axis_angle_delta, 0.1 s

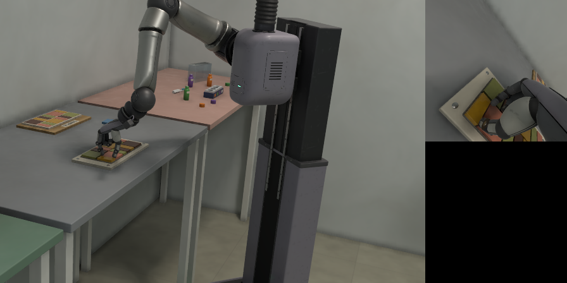R 490 -78 30, 0 0 -100, 71 -70 0, 15, tips 12 20 104, 13 59 105, 5 36 62, -8 34 55. Base. Camera 969 1488 605, -44 -84 -30, -89 44 9

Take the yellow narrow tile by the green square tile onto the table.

position: 0.6 0.6 0.6; gripper: 1.5; thumb: 0.0 -0.1 0.0; index: 0.0 0.0 0.0; middle: -0.1 0.0 0.0; ring: -0.1 0.0 0.0
base: 0.0 0.0 0.0
